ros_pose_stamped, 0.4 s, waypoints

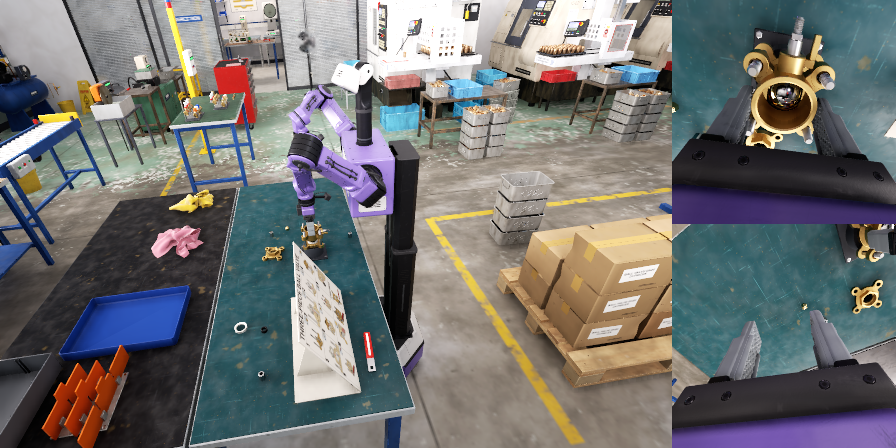R 301 -139 331, 0 0 -100, 25 97 0, 55. L 297 82 136, -3 0 -100, -5 100 0, 66. Base. Camera 236 1339 982, -3 -83 -55, -100 8 -6
right_pose: {position: {x: 0.3006, y: -0.1395, z: 0.3311}, orientation: {x: -0.124, y: -0.992, z: -0.001, w: 0.000}}
right_gripper: {position: 0.0553}
left_pose: {position: {x: 0.2968, y: 0.0818, z: 0.1363}, orientation: {x: 0.027, y: -1.000, z: 0.002, w: 0.013}}
left_gripper: {position: 0.0658}
base: {forward: 0.0000, left: 0.0000, turn_left: 0.000}

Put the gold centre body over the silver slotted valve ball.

right_pose: {position: {x: 0.3000, y: -0.1398, z: 0.3312}, orientation: {x: -0.124, y: -0.992, z: -0.002, w: 0.000}}
left_pose: {position: {x: 0.2958, y: 0.0821, z: 0.1178}, orientation: {x: 0.026, y: -1.000, z: 0.002, w: 0.014}}
left_gripper: {position: 0.0556}
